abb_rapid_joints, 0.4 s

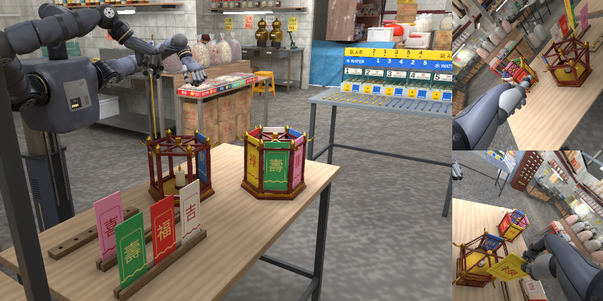R joints 131 41 -100 99 104 -66 30, 531 -103 466, 6 3 -100, 85 52 7, 0, tips 15 40 125, 23 54 126, 7 54 125, -10 42 56, -22 42 51. L joints 141 82 -118 116 103 -70 3, 456 333 351, 0 0 -100, -86 51 0, 0, tips 64 -96 80, 22 -63 93, 5 -64 98, -12 -60 93, -30 -54 80. Torso joints 728. Base. Camera 1205 -1152 652, -34 87 -34, 93 36 -1
T_ROB_R: MoveAbsJ [131.3,40.9,-100.1,99.3,103.9,-66.0,29.8], vmax, fine, tool0;
T_ROB_R: g_MoveTo 0.0;
T_ROB_R: Set_thumb [14.7,40.3,124.6];
T_ROB_R: Set_index [23.3,53.8,125.9];
T_ROB_R: Set_middle [6.7,54.4,124.7];
T_ROB_R: Set_ring [-9.9,42.4,55.8];
T_ROB_R: Set_little [-21.9,42.0,51.0];
T_ROB_L: MoveAbsJ [140.5,81.9,-118.2,115.5,103.4,-69.8,3.4], vmax, fine, tool0;
T_ROB_L: g_MoveTo 0.0;
T_ROB_L: Set_thumb [64.0,-96.1,79.9];
T_ROB_L: Set_index [22.4,-62.6,93.2];
T_ROB_L: Set_middle [5.0,-64.4,98.1];
T_ROB_L: Set_ring [-12.0,-59.6,93.2];
T_ROB_L: Set_little [-30.1,-54.3,80.2];
Set_torso [727.8];
Set_base [0.0,0.0,0.0];

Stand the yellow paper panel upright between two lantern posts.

T_ROB_R: MoveAbsJ [127.8,40.1,-94.3,101.2,109.8,-64.4,19.0], vmax, fine, tool0;
T_ROB_R: Set_thumb [16.8,58.1,116.9];
T_ROB_R: Set_index [21.2,43.7,122.0];
T_ROB_R: Set_middle [5.4,47.1,120.9];
T_ROB_R: Set_ring [-10.4,42.0,56.4];
T_ROB_R: Set_little [-21.2,41.2,51.6];
T_ROB_L: Set_thumb [63.9,-96.1,80.0];
T_ROB_L: Set_index [22.3,-62.7,93.5];
T_ROB_L: Set_middle [5.0,-64.5,98.2];
T_ROB_L: Set_ring [-12.1,-59.0,92.5];
T_ROB_L: Set_little [-30.0,-53.5,80.1];
